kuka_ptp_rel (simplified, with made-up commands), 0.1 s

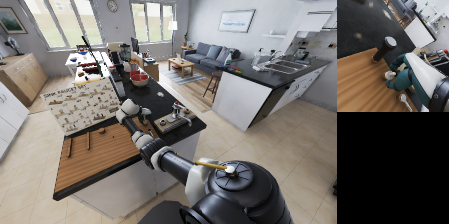R joints 49 1 48 -35 -87 73, 623 -340 56, 0 0 -100, 26 -97 0, 42, tips 15 19 125, 24 75 126, 6 76 125, -10 40 66, -21 39 60. Torso joints 419. Base. Head -42 38. Camera 60 -61 624, 58 -52 -63, -67 -74 0

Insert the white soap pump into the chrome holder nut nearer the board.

PTP_REL {A1 -0.02, A2 -0.04, A3 -0.18, A4 -0.04, A5 0.15, A6 0.13}
GRIP(42.0)
